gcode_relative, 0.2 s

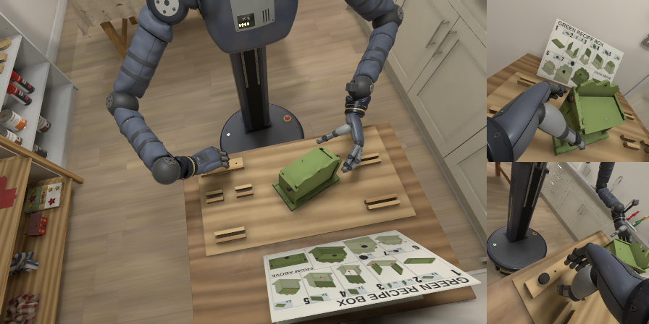R 419 -246 896, -8 5 -100, -42 90 8, 42, tips 15 18 124, 21 75 126, 4 75 125, -13 75 122, -28 78 110. L 507 132 923, 27 -82 -50, -95 -31 -1, 96, tips 16 13 123, 21 -106 124, 4 -106 126, -12 -107 122, -27 -102 104. Camera 816 -138 1685, -43 -1 -90, 24 96 -12

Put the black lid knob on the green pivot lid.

T1 G91 G1 X-13.7 Y-15.0 Z-8.4 A-1.5 B-2.8 C9.0 S41.9
T2 G91 G1 X2.6 Y-5.7 Z-4.6
